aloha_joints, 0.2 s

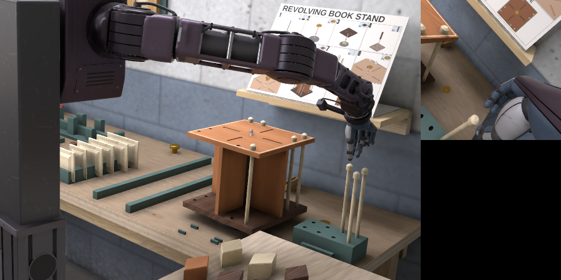R joints 85 47 -108 56 110 -33 -16, 638 -318 260, 0 0 -100, 95 31 0, 26, tips 13 20 104, 20 59 105, 5 58 105, -8 34 55, -18 33 50. Torso joints 785. Base. Camera -660 -1161 696, 67 70 -27, 73 -68 6
[1.477, 0.812, -1.891, 0.982, 1.917, -0.579, -0.280, 0.32, 0.013, 0.020, 0.104, 0.020, 0.059, 0.105, 0.005, 0.058, 0.105, -0.008, 0.034, 0.055, -0.018, 0.033, 0.050, 0.785, 0.000, 0.000, 0.000]

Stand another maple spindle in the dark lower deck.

[1.470, 0.811, -1.892, 0.985, 1.914, -0.571, -0.277, 0.32, 0.012, 0.020, 0.104, 0.020, 0.059, 0.105, 0.005, 0.058, 0.105, -0.008, 0.034, 0.055, -0.018, 0.033, 0.050, 0.785, 0.000, 0.000, 0.000]
